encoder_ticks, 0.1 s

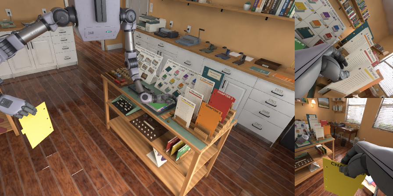R joints 5 65 81 117 -77 -40, 419 -479 307, -19 49 -85, 81 57 14, 0, tips 15 41 124, 21 52 125, 5 51 125, -12 43 56, -28 40 50. L joints 6 1 45 -113 -63 -136, 515 369 154, 95 32 0, 32 -95 0, 13, tips 15 -33 124, 22 -61 126, 5 -61 125, -11 -40 66, -27 -38 59. Torso joints 628. Base. Camera 1229 -410 867, -66 49 -56, 55 83 8
2103,2787,2971,3377,1168,1589,0,15,41,124,21,52,125,5,51,125,-12,43,56,-28,40,50,2114,2060,2565,765,1329,505,13,15,-33,124,22,-61,126,5,-61,125,-11,-40,66,-27,-38,59,628,0,0,2048

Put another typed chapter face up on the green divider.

2103,2787,2971,3377,1167,1589,0,18,65,112,20,38,118,5,41,120,-12,42,56,-27,40,51,2159,2064,2508,763,1330,520,13,15,-33,124,22,-61,126,5,-61,125,-12,-40,65,-27,-38,60,628,0,0,2048
